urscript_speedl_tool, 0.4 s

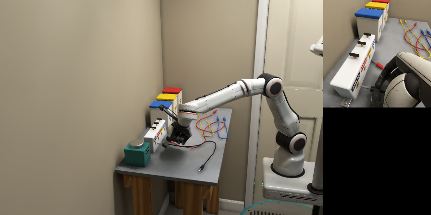R -11 737 1367, -50 86 2, 33 17 93, 0, tips 25 51 155, 26 80 157, 9 64 89, -14 61 79, -31 59 72. Base. Camera 1624, -2 36 93, 100 4 0

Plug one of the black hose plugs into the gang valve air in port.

speedl(in_tool([0.025, -0.002, 0.013, 0.00, 0.00, 0.00]), a=5)
rq_move(255)
set_thumb([0.000, 0.000, 0.000])
set_index([0.000, 0.000, 0.000])
set_middle([0.000, 0.000, 0.000])
set_ring([0.000, 0.000, 0.000])
set_little([0.000, 0.000, 0.000])
set_base([0.000, 0.000, 0.000])
